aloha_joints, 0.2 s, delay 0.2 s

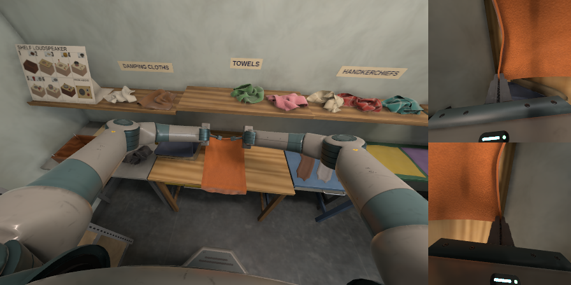R joints 70 22 -103 76 23 -51 -2, 826 -124 921, 72 0 -70, 70 0 72, 3. L joints 70 21 -104 76 23 -52 -1, 825 117 922, 72 0 -69, -69 -1 -72, 3. Torso joints 883. Base. Camera 137 8 1607, 67 7 -74, 10 -100 0
[1.227, 0.366, -1.818, 1.319, 0.410, -0.910, -0.012, 0.02, 1.219, 0.380, -1.803, 1.318, 0.409, -0.897, -0.036, 0.02, 0.883, 0.000, 0.000, 0.000]

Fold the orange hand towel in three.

[1.227, 0.354, -1.817, 1.287, 0.416, -0.892, -0.022, 0.00, 1.219, 0.370, -1.802, 1.291, 0.414, -0.882, -0.044, 0.00, 0.883, 0.000, 0.000, 0.000]
